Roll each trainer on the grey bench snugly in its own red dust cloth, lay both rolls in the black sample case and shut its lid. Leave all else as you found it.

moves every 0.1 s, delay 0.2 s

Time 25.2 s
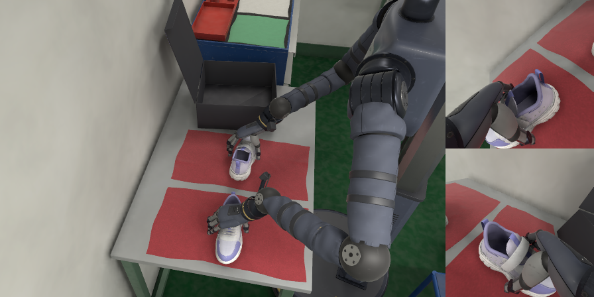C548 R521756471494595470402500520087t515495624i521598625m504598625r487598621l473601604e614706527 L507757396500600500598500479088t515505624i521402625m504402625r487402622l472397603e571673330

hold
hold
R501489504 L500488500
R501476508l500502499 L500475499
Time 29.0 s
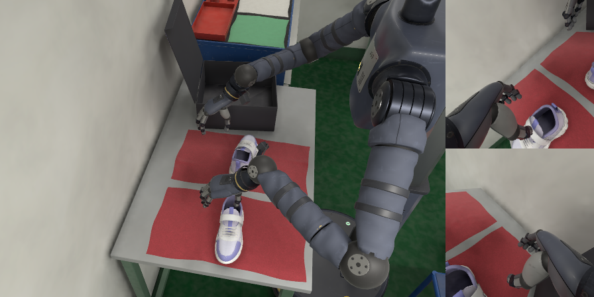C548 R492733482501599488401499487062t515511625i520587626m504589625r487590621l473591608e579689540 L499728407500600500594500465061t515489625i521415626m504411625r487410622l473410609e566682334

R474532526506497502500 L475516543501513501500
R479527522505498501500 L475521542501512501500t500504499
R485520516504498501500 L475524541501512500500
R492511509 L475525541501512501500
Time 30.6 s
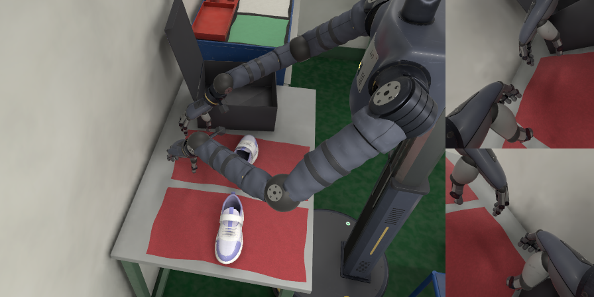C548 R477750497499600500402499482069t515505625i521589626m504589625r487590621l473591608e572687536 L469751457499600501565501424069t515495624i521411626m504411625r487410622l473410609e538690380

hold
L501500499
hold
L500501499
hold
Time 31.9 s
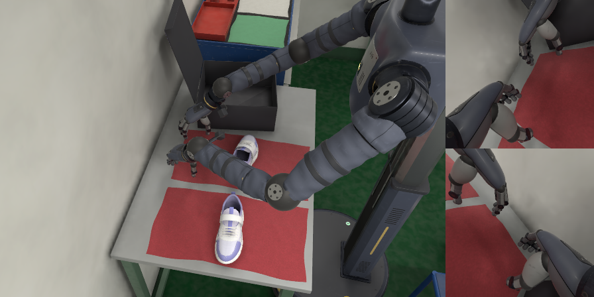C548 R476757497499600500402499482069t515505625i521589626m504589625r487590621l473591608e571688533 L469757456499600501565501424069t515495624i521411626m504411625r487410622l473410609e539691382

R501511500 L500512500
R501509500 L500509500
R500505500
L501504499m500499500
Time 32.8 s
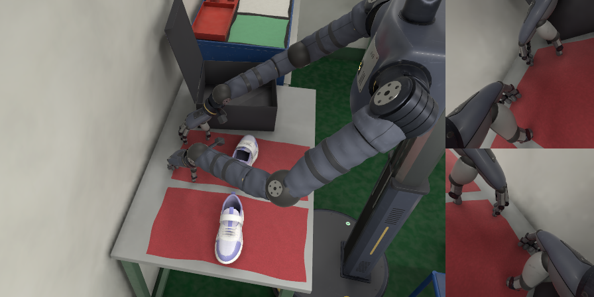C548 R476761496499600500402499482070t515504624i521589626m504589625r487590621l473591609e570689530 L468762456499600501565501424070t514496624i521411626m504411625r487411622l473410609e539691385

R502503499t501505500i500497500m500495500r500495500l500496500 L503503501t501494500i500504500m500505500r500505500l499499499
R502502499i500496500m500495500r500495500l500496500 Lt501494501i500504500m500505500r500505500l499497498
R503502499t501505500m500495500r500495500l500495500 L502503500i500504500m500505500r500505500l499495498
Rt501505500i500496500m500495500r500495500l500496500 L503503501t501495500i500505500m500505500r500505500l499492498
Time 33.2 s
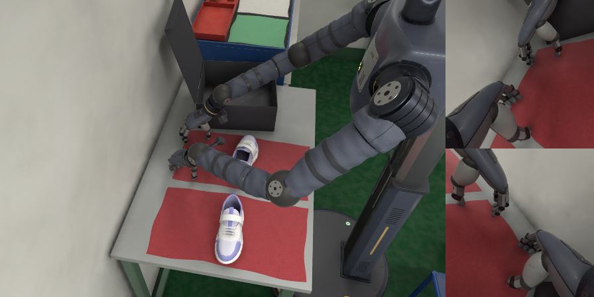C548 R476761496499600500402499482061t514508624i521585626m504583625r487582621l473583609e571689530 L469762456499600501565501424059t514491624i521417626m504417625r487418622l473418611e540692385

R502502500t501505500i500496500m500495500r500495500l500496500 L503503501i500505500m500505500r500505500
R502502500t501505500i500496500m500495500r500495500l500496500 L502503501t501495500i500505500m500505500r500505500
R502502499t501505500i500495500m500495500r500495500l500496500 L502503501t501495500i500505500m500505500r500505500
R502502499t500505500i500495500m500495500r500495500l500496500 L502503502t501495500i500506500m500505500r500505500
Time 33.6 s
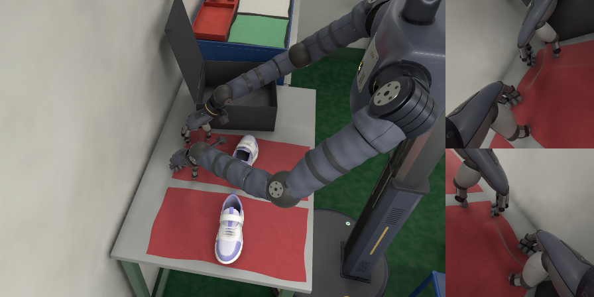C548 R477761495499600500402499482050t514513624i521580626m504577625r487576621l473577609e572690530 L470762457499600501565501424049t514487624i521423626m504424625r487424622l472411609e540692384

R502502499t500505500i500494500m500495500r500495500l500496500 L502503501t501495500i500506500m500505500r500505500
R502502500500500501500t500504500i500494500m500495500r500495500l500495500 L502503501t501495500i500506500m500505500r500505500
R502502499t501505500i500494500m500495500r500495500l500495500 L503503501i500506500m500505500r500505500
Ri500493500m500495500r500495500l500495500 L503503501t501496500i500506500m500505500r500505500
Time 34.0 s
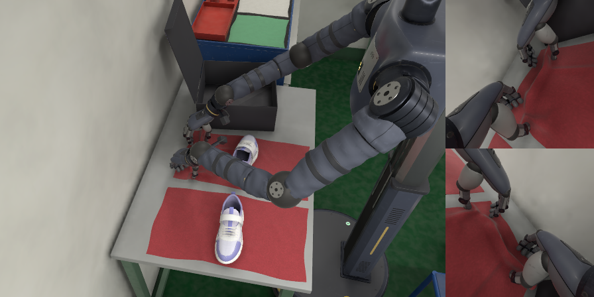C548 R478761494499600500402499482039t514518624i521574626m504570625r487569621l473572609e573690531 L471762457499600501565501424039t514483624i521430626m504430625r487430622l472410609e540692384

R501502499t501505500i500493499m500495500r500495500l500495500 L502503501t501496500i500506500m500505500r500505500
R502502499t501505500i500493499m500495500r500495500l500495500 L502503501501500501500t501496500i500506500m500505500r500505500
R502502499t501505500i500494500m500495500r500495500l500495500 L503503501t501496500i500506499m500505500r500505500
R502502499500500501500t501505500m500495500r500495500l500495500 Lt501496501i500506500m500505500r500505500
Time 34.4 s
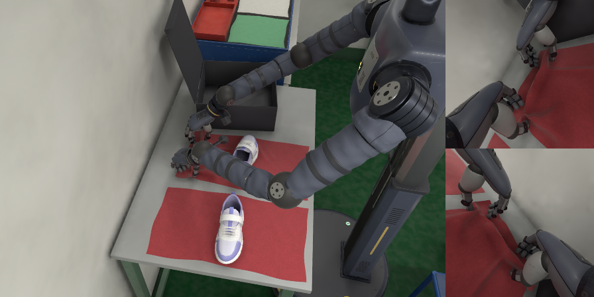C548 R479761494498600500402498481027t514522624i521565625m504564625r487563621l472566609e573690531 L472761458499600501565501424028t514480624i521437626m504436625r487437622l472410609e541693384

R502502498t500505500i500496500m500495500r500495500l500494500 L502503501t502496501i500505500m500505500r500505500
Rt500505500i500494500m500495500r500495500l500494500 L502503501501500500500t502495500i500505500m500505500r500505500
R501502499499500501500t501505500m500495500r500495500l500494500 L503504501t502494500i500506500m500505500r500505500
R502502499t501505500i500495500m500495500r500495500l500494500 L502504501501499501500t501494500i500506500m500505500r500506500
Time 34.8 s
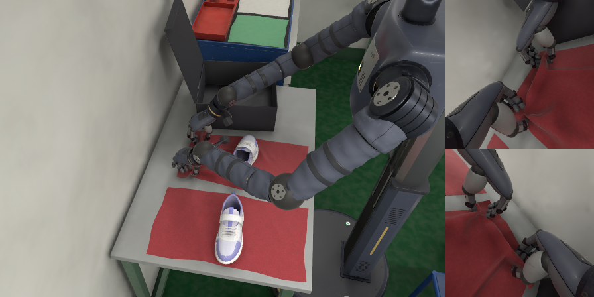C548 R480761493497600500402497481016t514528624i521559625m504558625r487557622l472559609e574691531 L473761458498600502565502424018t514476625i521444626m504443625r487443622l472410609e542693384

R502503499500500501500t501505500i500494500m500495500r500495500l500494500 L502503501t501495500i500507499m500505500r500506500
Rt501505500i500494500m500495500r500495500l501495500 Lt501495500i500506498m500505500r500506500
Rt501505500i500493498m500495499r500496500 Lt501495500m500505500
Rt501505500 Lt501495500
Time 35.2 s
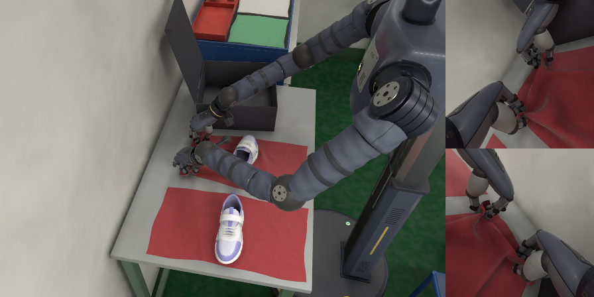C548 R480761493496600499402496481004t514533624i521553626m504551626r487550622l472551610e575692532 L473761459497600503565504424005t514470624i521451625m504449626r487450622l472410609e543694383

Rt500506500m500497500 Lt501494500
Rt502514495i499493497m500496498 Lt501494500
R500503502t504528489i498486494m501492496 Lt501497499i500499500
Rt506538481i497481490m501489493 Lt502484494i499507497m501505497
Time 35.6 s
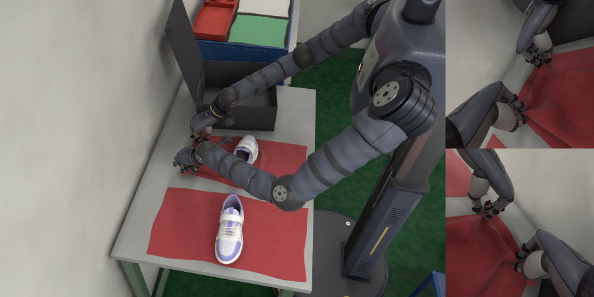C548 R480761492495600499402495481000t514535625i521547625m504549626r487547622l473549610e575692531 L473761459497600503565504424000t514466625i521452625m504452626r487453622l472410609e543694383

Rm501489494 Lt504471487i498515493m501509495l501501500
Lt505464482i498519491m501510494
Rt506536482 Lt505465483l500502500
Ll500502501
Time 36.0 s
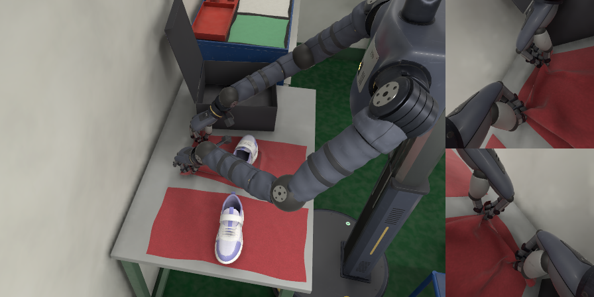C548 R480761493496600499402496481000t513537624i521547625m503548625r487547622l473549610e575692532 L473761459497600503565504424000t515464624i522451625m504453625r487453622l473411609e543694383

Ll500502501
hold
Ll500499500
R501499501 L502501499i498520490
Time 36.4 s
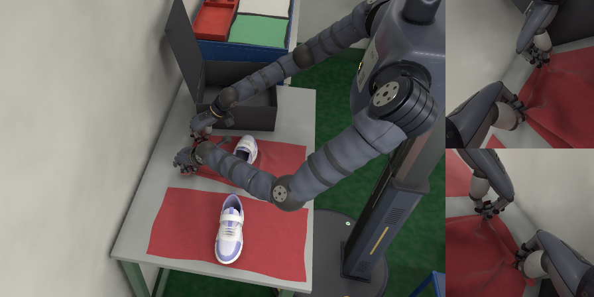C548 R480761493496600499402495481000t513538624i521547625m502548625r487547622l473549610e575692532 L473761459497600503565504424000t514463624i521451625m504453625r487453622l472413610e543694383

R502495501500501499500 L504497498499500499500
R504487500500501498500 L507490498499500498500
R506480499501500498500 L509483498499500499500
R509474498501500498500e502493514 L512478498499500499500
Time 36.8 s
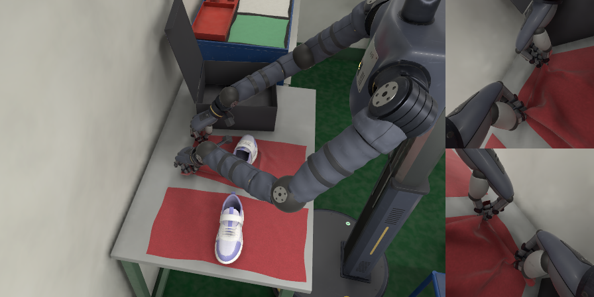C548 R481760493497600499402497482000t513538624i521547624m502548625r487547622l473549610e576692533 L475761459498600502565503424000t514463624i521451625m504453625r488453622l472412610e543694381

R511471498 L513475498499500499500
R511473498 L510476498
R510478498 L508480499
R506486499 L505487499
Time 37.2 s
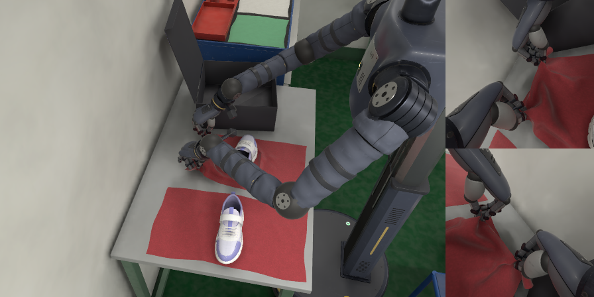C548 R485749492499600500402499482000t513538624i521547624m502548625r487547622l473549610e578689539 L479751458499600501565501424000t514463624i521451625m504453625r488453622l472412610e544694376

hold
R500499499
hold
L500500500
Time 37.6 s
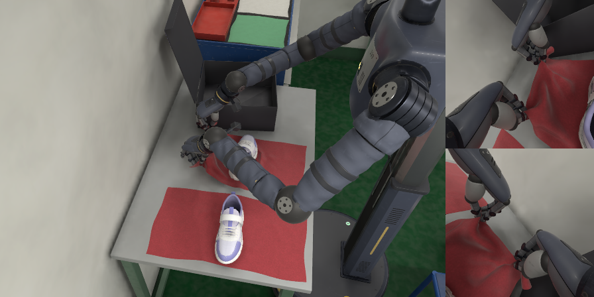C548 R487744492499600500402499482000t513538624i521547624m502548625r487547622l473549610e579689540 L481746457499600501565501424000t514463624i521451625m504453625r488453622l472412610e544694374

hold
hold
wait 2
R506494499 L506495499
R513488498 L512489498
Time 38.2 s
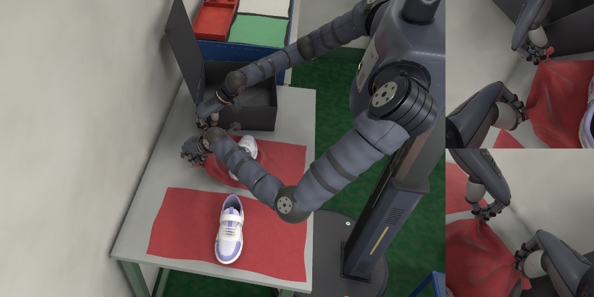C548 R487744491499600500402499482000t513538624i521547624m502548625r487547622l473549610e579689540 L481747457499600501565501424000t514463624i521451625m504453625r488453622l472412610e544694374

R521483496 L518484496e503498486
R526480494 L522482495
R529479493 L525483493
R531482492 L528485493
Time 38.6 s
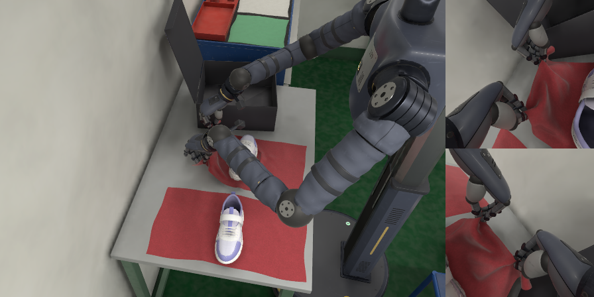C548 R494738490499600500402499482000t513538624i521547624m502548625r487547622l473549610e583689544 L487741456499600501565501424000t514463624i521451625m504453625r488453622l472412610e546693369

R533486491 L529488492
R535491490e515501510 L530492491
R536496490 L529495491
R535500490 L527498491499501499500
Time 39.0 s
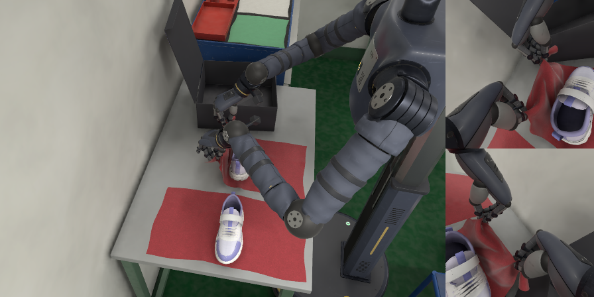C548 R507731487498600500402498482000t512538624i521547624m502548625r487547622l473549610e590690549 L499736453499600501565501424000t514463624i521451625m504453625r488453622l472412610e552694362

R533505489500499499500 L524501492
R531510491 L520503493
R527515492500500499500 L516504494
R523517494 L512503496
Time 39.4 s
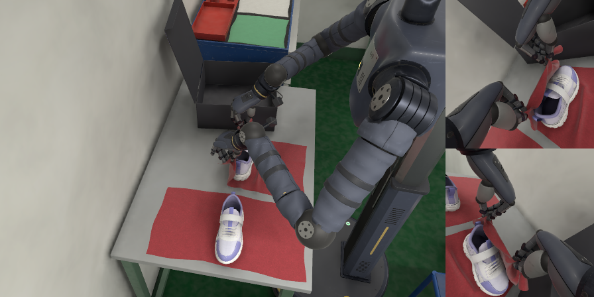C548 R522732482499600500402499481000t512538624i521547624m502548625r487547622l473549610e598692550 L510735449500600500565501424000t514463624i521451625m504453625r488453622l472412610e557695356

R518517495 L509502498
R513516497 L506501498
R508512499500500499500 L505501499
R505508500 L503501499
